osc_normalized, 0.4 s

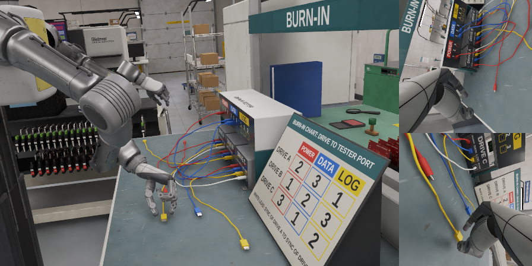R 456 -270 25, 0 -59 -81, 100 -1 0, 15, tips 15 28 134, 17 72 136, 7 47 80, -11 44 71. L 510 462 206, 35 45 -82, -80 60 0, 15, tips 15 -29 135, 16 -73 136, 7 -47 80, -11 -44 71. Base. Camera 458 -1206 523, 12 95 -28, 99 -15 -7

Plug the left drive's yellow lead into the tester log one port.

[0.000, 0.001, -0.060, 0.004, 0.000, -0.003, 0.71, 0.000, 0.000, 0.000, 0.000, 0.000, 0.000, 0.000, 0.000, 0.000, 0.000, 0.000, 0.000, 0.000, 0.000, 0.000, 0.000, 0.000, 0.000, 0.72, 0.000, 0.000, 0.000, 0.000, 0.000, 0.000, 0.000, 0.000, 0.000, 0.000, 0.000, 0.000, 0.000, 0.000, 0.000]
